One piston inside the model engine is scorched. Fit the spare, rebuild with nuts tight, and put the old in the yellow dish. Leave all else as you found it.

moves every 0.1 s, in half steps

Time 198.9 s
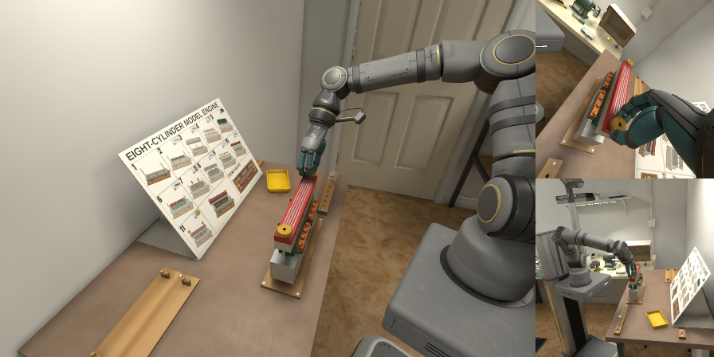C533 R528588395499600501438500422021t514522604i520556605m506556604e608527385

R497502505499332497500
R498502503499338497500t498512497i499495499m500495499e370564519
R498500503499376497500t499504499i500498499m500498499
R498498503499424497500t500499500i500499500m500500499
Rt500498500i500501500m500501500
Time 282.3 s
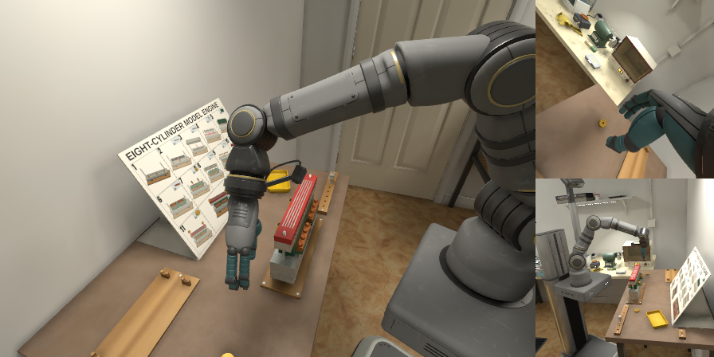C533 R494587324500600500471500404043t513512604i520567605m506567606e572516336

R566466627500610500500t500499500i500501500m500501500
R570484634498616499500t500499500
R570496637498622499500t500499500i500501500
R570506637499628497500
R568514633501632498500
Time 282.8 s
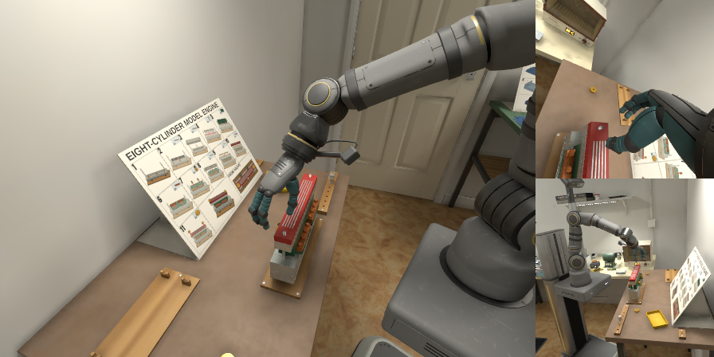C533 R507583348500600500412500452045t512510604i520568605m506568606e597507340

R564522624501634498500
R553522608502622501500
R541520584501602503500
R525514559502572504500
R514508536
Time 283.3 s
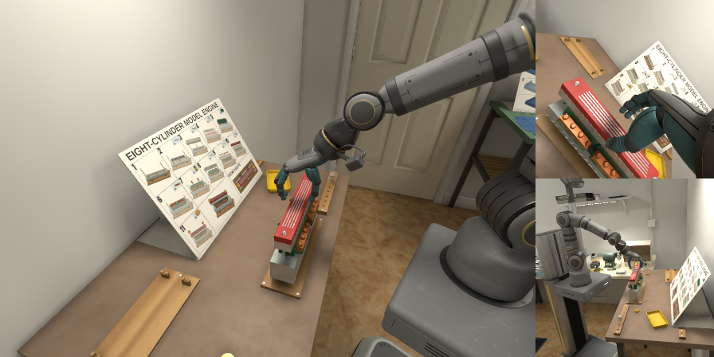C533 R518587368500600499404500526045t513510604i520568605m506568606e610506339

R506504517502520501500
hold
hold
hold
hold
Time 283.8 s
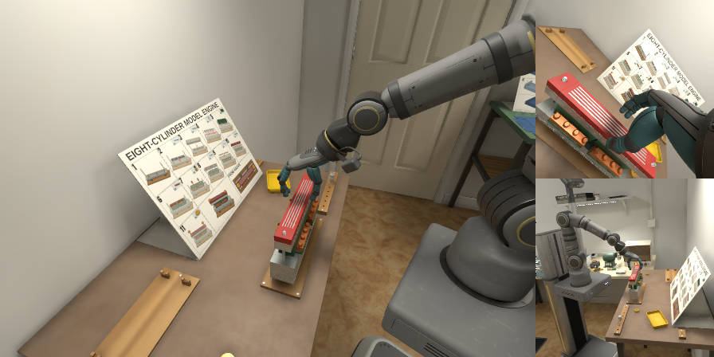C533 R518587370500600500406500535045t512510604i520568605m506568606e610506338

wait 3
R499500502
hold
hold
R499504502
R499518502e498518503
R499536502e498536503
R499552502e499552502
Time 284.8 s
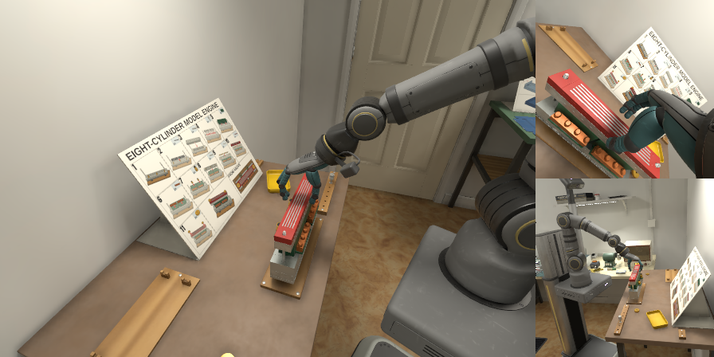C533 R518590370500600500406500535045t512510604i520568605m506568606e609508338

R499554502e502558501
R501544503e500548500
Re502530501
hold
hold
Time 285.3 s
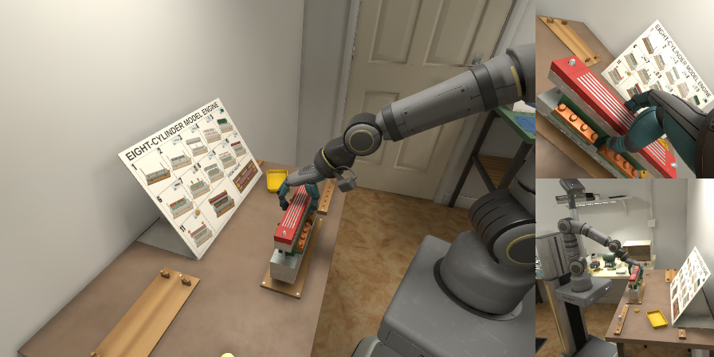C533 R518597370500600500406500535045t512510604i520568605m506568606e610516338

hold
R500502500t500501500i500499500m500499500
R501504498
hold
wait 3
Rt500505500i500494500m500494500
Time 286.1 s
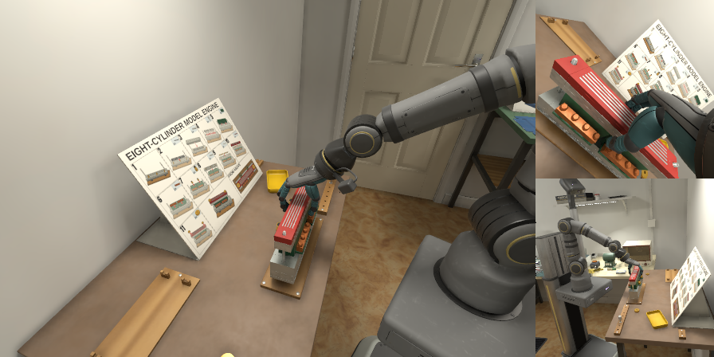C533 R518598369500600500406500535044t513511604i520568605m506567606e610516338

Rt500511500i500489500m500488500
Rt500503500i500499500m500498500
Rt501511498i499495499m499495498
Rt502520495i499491498m499491496
Rt502526492i499487497m499487496
R499498502
R499494502t502526491i499487496m500486495
R499492502
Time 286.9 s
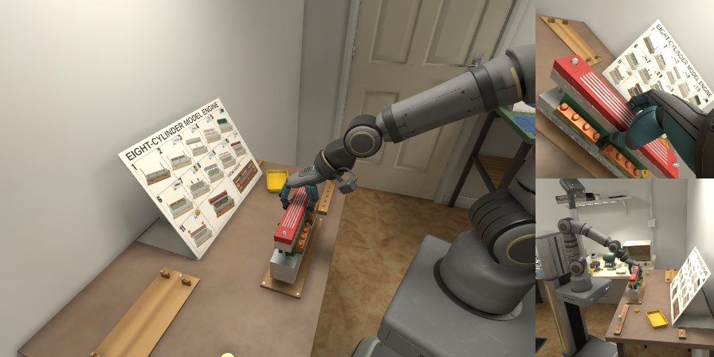C533 R518598369500600500406500535028t513519604i520560605m506560605e610516338

R499490502
R499488502i498487497
R499488502500500500500
hold
hold
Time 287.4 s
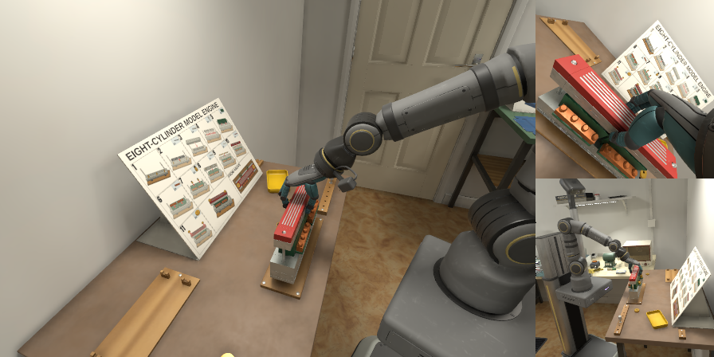C533 R518597369500600500406500535028t513519604i520560605m506560605e610516338

hold
R501496503
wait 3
R502488501
R502480501
R502472501
R502468501
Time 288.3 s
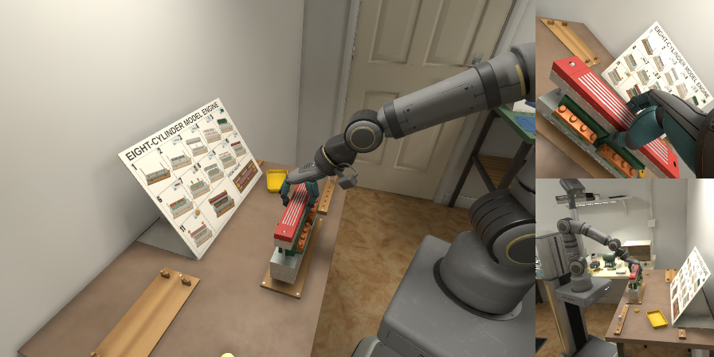C533 R518596369500600500406500535028t513519604i520560605m506560605e611516338

R502474501
hold
hold
R499494502
hold
hold
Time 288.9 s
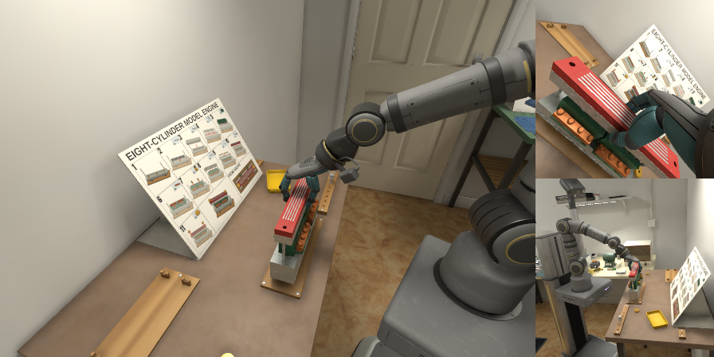C533 R518592369500600500406500535028t513519604i520560605m506560605e612516338

hold
R502496501497500501500
R502494501496500502500
R501490503
R501484503497500501500
R499478502
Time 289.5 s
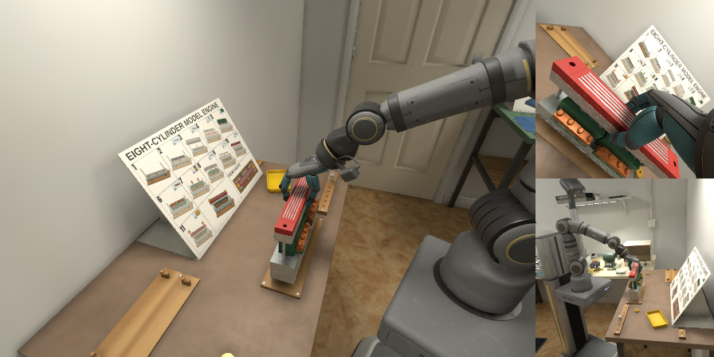C533 R518592369499600498406500535028t513519604i520560605m506560605e613516338

R500478500
R500482500
hold
hold
hold
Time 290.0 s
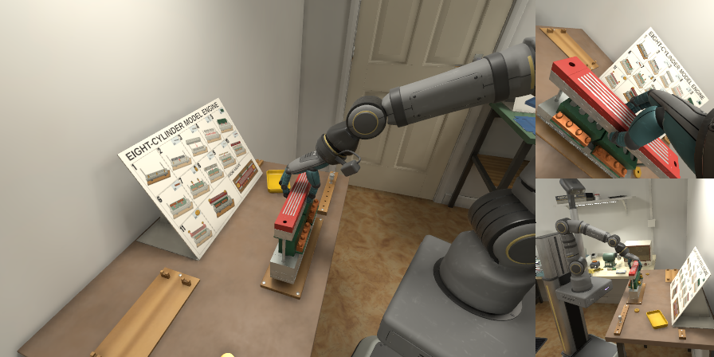C533 R518589369499600498406500535028t513519604i520560605m506560605e613516338

hold
hold
hold
R501488503
R501482503m499487496
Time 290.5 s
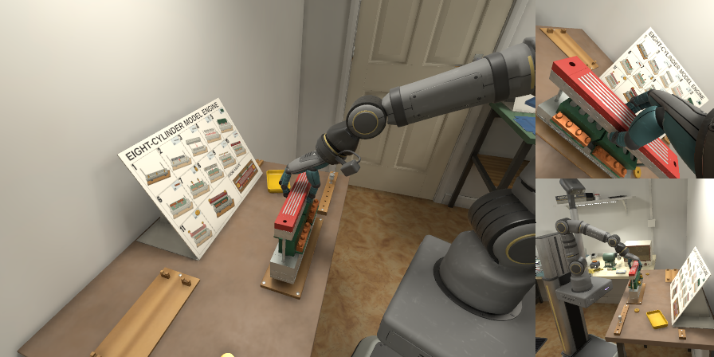C533 R518589369499600498406500535028t513519604i520560605m506560605e613516338

R501476503
R502476501
hold
hold
R499492502
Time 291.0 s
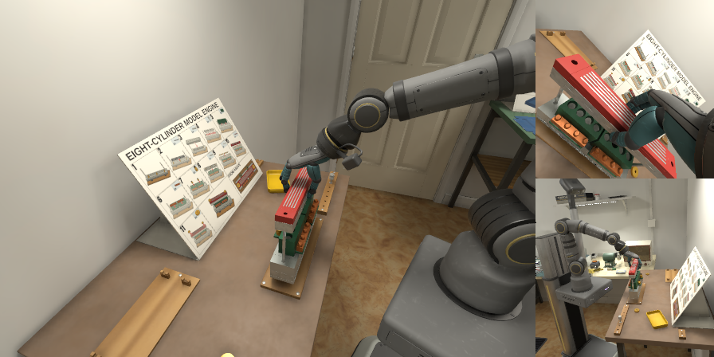C533 R518586369499600498406500535028t512519604i520560605m506560606e614517337

hold
hold
hold
hold
R495478497
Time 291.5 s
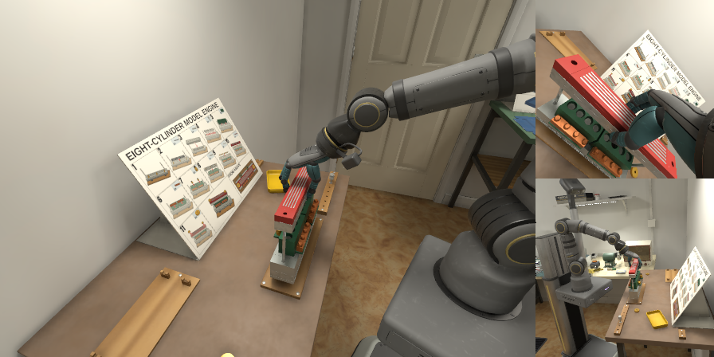C533 R518586369499600498406500535028t512519604i520560605m506560606e614517337

R485462486
R457462463
R430476438
R407502417
R398524410
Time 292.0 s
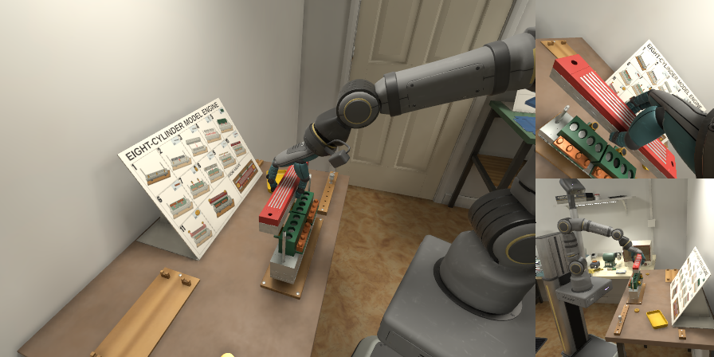C533 R509582362500600498406500535028t512519604i520560605m506560606e609516337

R399550411
R405570416
R412588420
R416598425
R420602427
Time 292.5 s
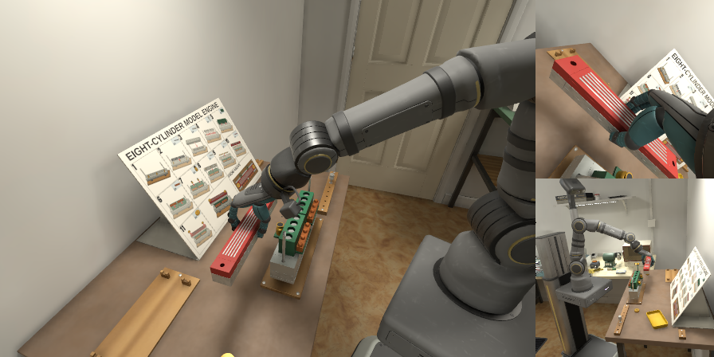C533 R491595346500600498406501535028t512520604i520560605m506560606e589518339

R422604428
R422604428
R423604429
R433602440
R445594451
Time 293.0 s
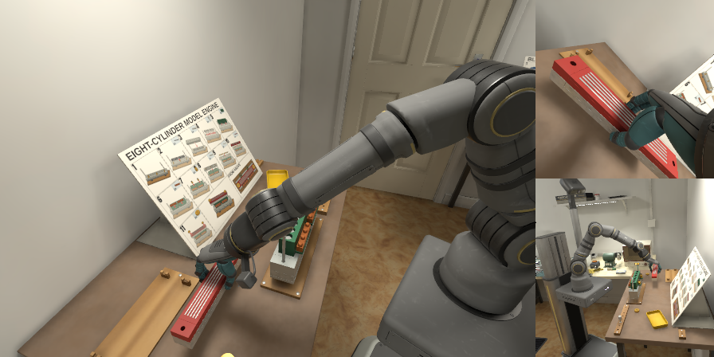C533 R475616332500600498406501535028t512520604i520560605m506561606e568528334

R464578470
R481558484
R494536494
R500516500
hold
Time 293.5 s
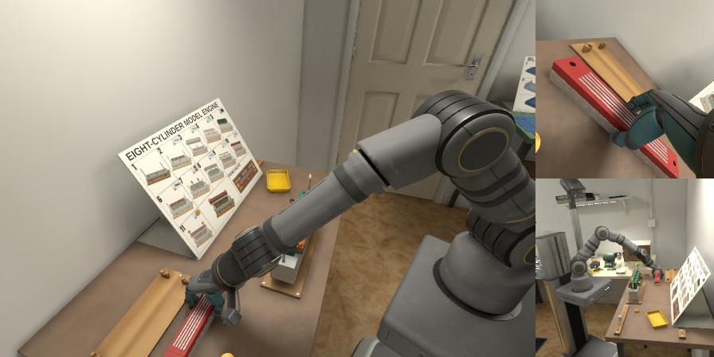C533 R471628328500600498406500535028t512520604i520560605m506560606e560535329

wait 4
R501502503t501513497i500493499m499493498
Rt499500500i500499500m500499500
Rt500499500i500501500m500501500
Rt500499500i499502500m500502500
Rt500499500i500502500m500503500
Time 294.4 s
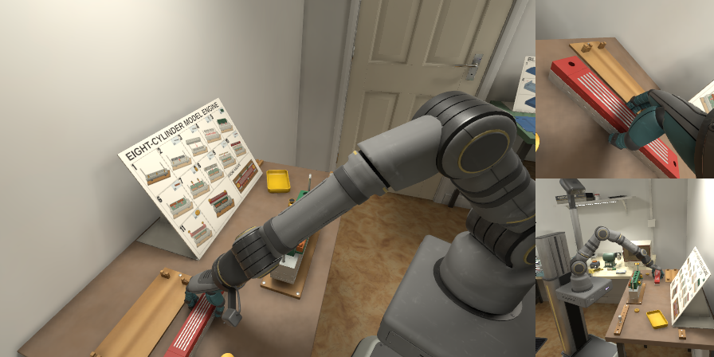C533 R471628328499600498406500535033t512517605i520562606m506562605e560535329

Rt500498500i500503500m500504501
R502500501t500491500i500508500m500510501
Rt500488500i500508500m500513500
Rt500492500i500505500m499513500
Rt500498500m499510500
Rm499506500
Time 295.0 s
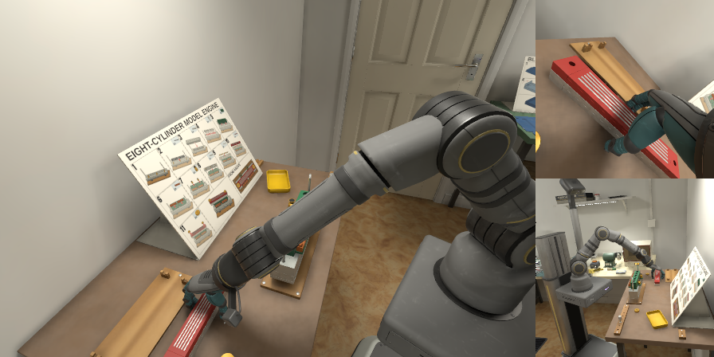C533 R471628328499600498406500535053t512507605i520570606m505574605e560535329

R501500503m500503500
R501488503m500501500
R501468503m500499500
R505438508500500500500t500499500i500502500m500497500
R514408515m500496500
